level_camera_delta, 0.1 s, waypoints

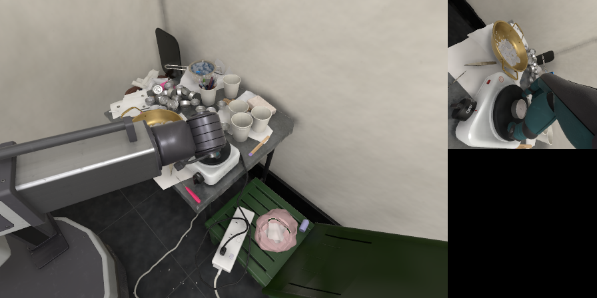R -27 528 438, 34 92 20, -52 1 86, 36, tips 15 9 122, 15 85 123, 7 35 81, -8 29 74, -18 32 66. Camera 612, 2 78 63, 100 -2 0

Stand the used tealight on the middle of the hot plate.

R498494500500500500501t500501500i500500500m500501502r500501502l500501502
